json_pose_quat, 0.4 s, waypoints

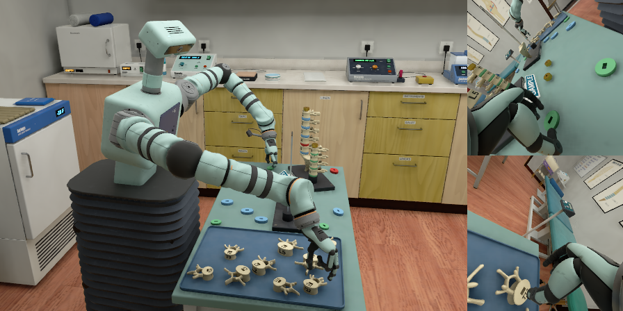R 665 -415 69, -9 -13 -99, 84 -54 -1, 30, tips 13 10 104, 13 68 105, 5 36 62. L 429 362 12, 0 0 -100, -52 85 0, 25, tips 13 -13 91, 13 -65 92, 5 -36 62. Base. Camera 665 -1331 724, -21 91 -36, 97 22 -1
{"right": {"position": [0.665, -0.415, 0.069], "rotation": [0.037, 0.875, 0.477, -0.073], "gripper": 0.030, "thumb": [0.013, 0.010, 0.104], "index": [0.013, 0.068, 0.105], "middle": [0.005, 0.036, 0.062]}, "left": {"position": [0.429, 0.362, 0.012], "rotation": [0.000, 0.270, -0.963, 0.002], "gripper": 0.025, "thumb": [0.013, -0.013, 0.091], "index": [0.013, -0.065, 0.092], "middle": [0.005, -0.036, 0.062]}, "base": [0.000, 0.000, 0.000]}

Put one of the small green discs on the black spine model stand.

{"right": {"position": [0.646, -0.411, 0.069], "rotation": [0.046, 0.933, 0.335, -0.122], "thumb": [0.013, 0.010, 0.105], "index": [0.013, 0.069, 0.106], "middle": [0.006, 0.036, 0.063]}, "left": {"position": [0.429, 0.361, -0.003], "rotation": [-0.001, 0.270, -0.963, 0.001], "thumb": [0.013, -0.013, 0.090], "index": [0.013, -0.066, 0.092]}}
